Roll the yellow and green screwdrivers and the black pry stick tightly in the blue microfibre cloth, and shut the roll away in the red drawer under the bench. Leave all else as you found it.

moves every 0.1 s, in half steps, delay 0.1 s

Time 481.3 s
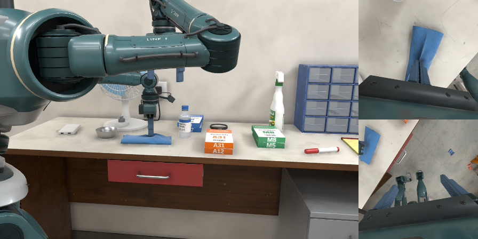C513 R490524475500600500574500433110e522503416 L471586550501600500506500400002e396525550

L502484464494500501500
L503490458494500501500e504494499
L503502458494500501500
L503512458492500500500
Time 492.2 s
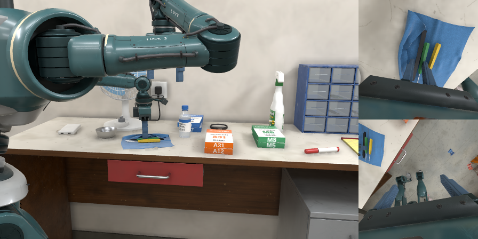C513 R490524475500600500574500433110e522503416 L465591556501600500517500401021e389527552

hold
L498520502500500502497
hold
L498520502502500502497
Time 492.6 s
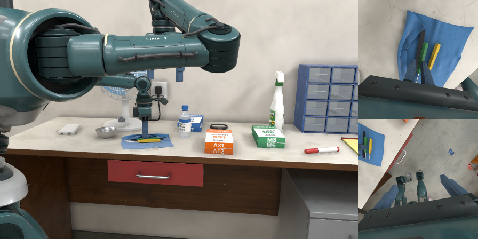C513 R490524475500600500574500433110e522503416 L465591555501600500517499401015e390527552

hold
L498520502502500500497
hold
L497520503500500502497
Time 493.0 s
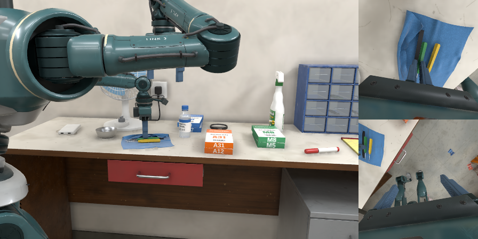C513 R490524475500600500574500433110e522503416 L465591555501600500517500401008e390527552

hold
hold
hold
hold
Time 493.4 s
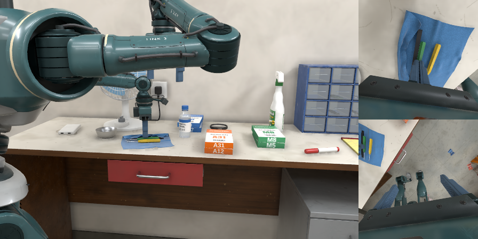C513 R490524475500600500574500433110e522503416 L465591556501600500517500401001e390527552

hold
L496508499
L498498502
L500490508
